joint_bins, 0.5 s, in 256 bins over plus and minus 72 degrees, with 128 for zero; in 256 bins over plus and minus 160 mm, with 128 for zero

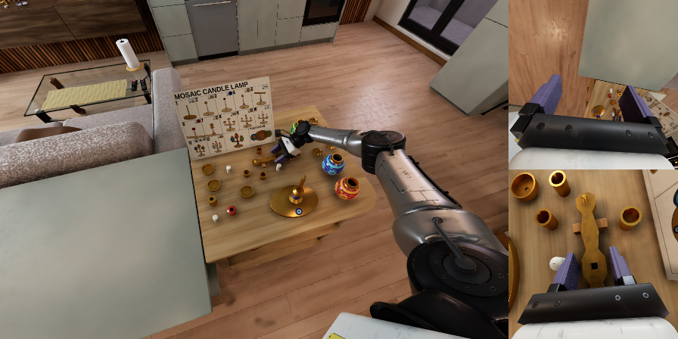R joints 50 56 -80 51 142 -56 77, 544 -480 30, 30 64 -71, 91 -42 0, 50. L joints 116 64 -96 118 108 -100 124, 420 310 445, 0 0 -100, 93 -36 0, 94. Torso joints 393. Base. Camera 212 -46 749, 40 -36 -84, -66 -75 0

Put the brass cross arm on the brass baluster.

128 129 128 129 128 128 129 1 128 128 128 128 128 128 128 255 128 128 128 128
